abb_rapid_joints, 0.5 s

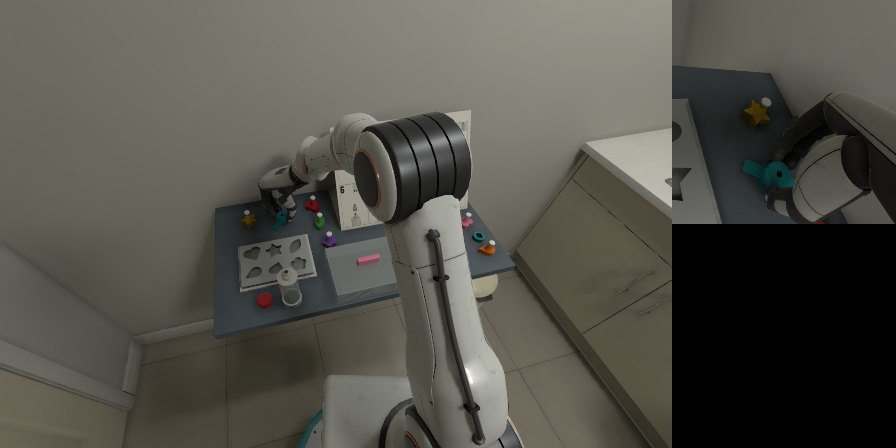R joints -23 34 95 40 30 -81, 647 345 26, 0 0 -100, 56 83 0, 31, tips 21 39 177, 34 91 178, 9 92 177, -14 57 93, -30 55 84. Torso joints 496. Base. Head 2 50. Camera 19 160 719, 65 2 -76, 3 -100 0
MoveAbsJ [-22.8,34.0,95.4,40.4,30.3,-80.6], vmax, fine, tool0;
g_MoveTo 31.0;
Set_thumb [20.8,39.0,176.7];
Set_index [33.9,90.5,177.9];
Set_middle [8.9,92.0,177.3];
Set_ring [-14.1,57.1,93.2];
Set_little [-30.2,55.4,83.8];
Set_torso [496.3];
Set_base [0.0,0.0,0.0];
Set_head [1.7,49.5];

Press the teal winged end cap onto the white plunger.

MoveAbsJ [-23.1,28.1,95.2,29.4,33.1,-67.0], vmax, fine, tool0;
g_MoveTo 13.8;
Set_thumb [23.5,60.6,171.3];
Set_index [32.5,78.3,175.2];
Set_middle [8.2,82.8,174.4];
Set_ring [-14.0,58.1,85.0];
Set_little [-28.8,56.7,76.8];
